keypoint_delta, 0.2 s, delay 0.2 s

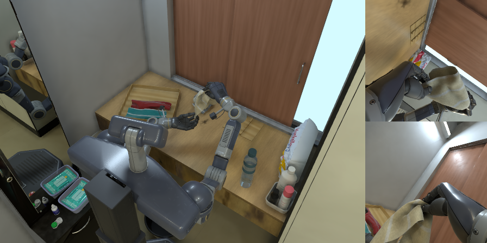R 104 1053 1239, -41 56 72, -27 -83 49, 0, tips 16 39 126, 24 52 126, 4 52 127, -13 47 121, -28 49 109. L 48 1208 1224, 68 -70 -20, -73 -65 -22, 8, tips 16 -35 124, 21 -57 125, 4 -58 125, -13 -57 122, -27 -59 109. Base. Camera 2235, -1 72 70, 100 1 0

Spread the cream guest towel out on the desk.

R500500500501504498499496502t503534485i495482492m501489494r500500500l500500500 L500500500505505502494495498t499493500i500509500m500508500r500509500l500509500 B500500500
